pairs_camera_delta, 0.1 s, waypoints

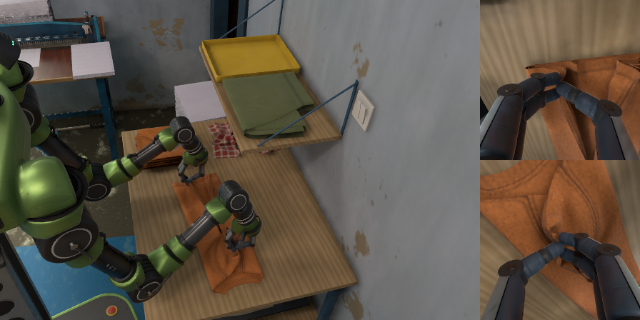R -11 280 1381, -26 70 66, -96 -27 -9, 0, tips 0 -4 141, 12 7 145, -12 5 144. L -192 74 1601, -28 75 60, 95 12 30, 0, tips 0 4 141, 12 -8 144, -12 -6 144. Base. Camera 2057, 6 -72 -70

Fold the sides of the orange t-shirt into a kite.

R: position x=+6 y=+9 z=+12 rotation rx=+0.1 ry=-0.3 rz=+0.5 thumb thumb_x=+0 thumb_y=+16 thumb_z=-9 index index_x=+0 index_y=-14 index_z=-7 middle middle_x=+0 middle_y=-14 middle_z=-6 | L: position x=+4 y=+4 z=+7 rotation rx=-0.6 ry=-0.7 rz=+0.7 thumb thumb_x=+0 thumb_y=-15 thumb_z=-8 index index_x=+0 index_y=+15 index_z=-7 middle middle_x=+0 middle_y=+12 middle_z=-5 | base forward=-1 left=+0 turn_left=+0.0
